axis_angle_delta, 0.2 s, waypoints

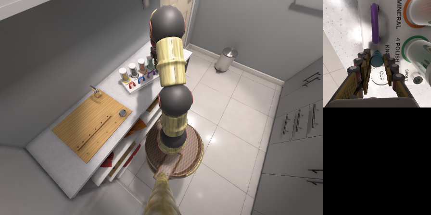R 445 -451 93, 0 0 -100, 95 -32 0, 25. Base. Camera 11 133 795, 25 -37 -89, -83 -55 0

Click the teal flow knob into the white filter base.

position: 0.0 -0.1 -0.6; gripper: 1.7
base: 0.0 0.0 0.0
